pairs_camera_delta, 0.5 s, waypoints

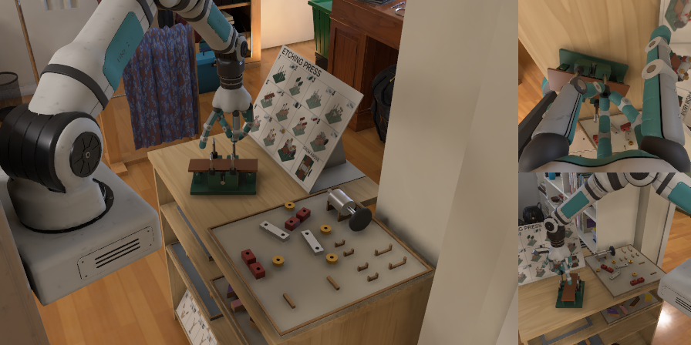R -71 -102 1442, 1 84 55, 76 35 -54, 12, tips 0 -13 145, 95 -30 143, 8 12 145, -8 11 146, -90 -29 145. Base. Camera 842, -1 -83 -55

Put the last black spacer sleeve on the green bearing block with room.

position x=+2 y=+9 z=+6 grip=-12 thumb thumb_x=+0 thumb_y=+14 thumb_z=-9 index index_x=+5 index_y=-2 index_z=-4 middle middle_x=-9 middle_y=-9 middle_z=-7 ring ring_x=+9 ring_y=-10 ring_z=-7 little little_x=+0 little_y=+0 little_z=+0
